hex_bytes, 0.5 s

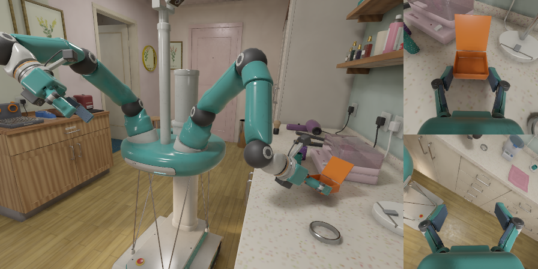R -283 105 482, 76 64 -9, 16 -32 -94, 96. L 347 293 543, 85 46 25, 28 0 -96, 71. Camera 335, 1 27 96, 100 -3 0

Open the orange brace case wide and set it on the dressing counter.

8008008008008008000007198008778067FA7FF5C0
